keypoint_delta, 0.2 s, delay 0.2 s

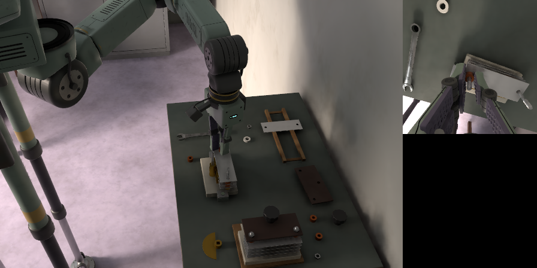R 42 683 686, 0 100 0, 46 0 -89, 12. Base. Camera 1528, -1 69 73, 100 1 0

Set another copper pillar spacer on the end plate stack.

R500500500493500513507500487 B500500500
